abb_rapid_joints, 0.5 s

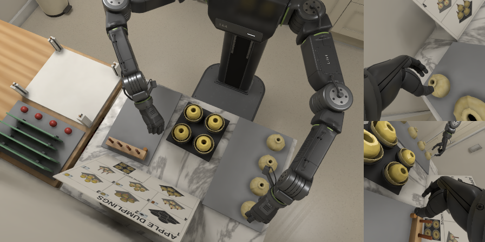R joints 99 44 -109 92 102 -34 -35, 605 -131 111, 31 -5 -95, 31 95 5, 20, tips 13 15 105, 13 58 105, 5 36 63, -8 34 55, -18 33 50. L joints 81 37 -81 48 90 -52 -12, 711 306 85, 0 0 -100, -94 34 0, 33, tips 12 -16 105, 20 -62 105, 5 -62 105, -8 -34 56, -18 -33 51. Torso joints 652. Base. Camera 839 145 1017, -31 -20 -93, -44 90 -5
T_ROB_R: MoveAbsJ [99.1,43.8,-109.0,91.6,101.6,-33.9,-34.6], vmax, fine, tool0;
T_ROB_R: g_MoveTo 20.1;
T_ROB_R: Set_thumb [13.1,14.5,104.5];
T_ROB_R: Set_index [13.0,58.2,105.3];
T_ROB_R: Set_middle [5.2,36.4,62.8];
T_ROB_R: Set_ring [-8.1,33.7,55.3];
T_ROB_R: Set_little [-17.7,33.2,49.6];
T_ROB_L: MoveAbsJ [81.3,37.2,-80.8,47.7,89.5,-51.7,-12.3], vmax, fine, tool0;
T_ROB_L: g_MoveTo 33.3;
T_ROB_L: Set_thumb [12.5,-16.2,104.7];
T_ROB_L: Set_index [19.8,-62.2,105.0];
T_ROB_L: Set_middle [5.0,-62.0,105.1];
T_ROB_L: Set_ring [-8.2,-34.3,55.6];
T_ROB_L: Set_little [-18.0,-32.7,50.6];
Set_torso [652.3];
Set_base [0.0,0.0,0.0];

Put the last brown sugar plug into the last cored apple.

T_ROB_R: MoveAbsJ [84.1,36.8,-94.5,66.9,118.6,-45.6,-82.9], vmax, fine, tool0;
T_ROB_R: g_MoveTo 10.1;
T_ROB_R: Set_thumb [12.9,23.2,103.5];
T_ROB_R: Set_index [13.1,51.4,103.9];
T_ROB_R: Set_middle [5.2,36.4,61.8];
T_ROB_R: Set_ring [-8.1,33.7,54.8];
T_ROB_R: Set_little [-18.2,33.1,49.1];
T_ROB_L: MoveAbsJ [81.3,37.3,-80.8,47.8,89.5,-51.7,-12.2], vmax, fine, tool0;
T_ROB_L: g_MoveTo 33.1;
T_ROB_L: Set_thumb [12.4,-16.5,104.2];
T_ROB_L: Set_index [20.1,-62.0,104.9];
T_ROB_L: Set_middle [5.5,-62.0,105.3];
T_ROB_L: Set_ring [-8.2,-34.1,55.1];
T_ROB_L: Set_little [-18.1,-32.7,50.6];
Set_base [0.0,-0.1,0.0];
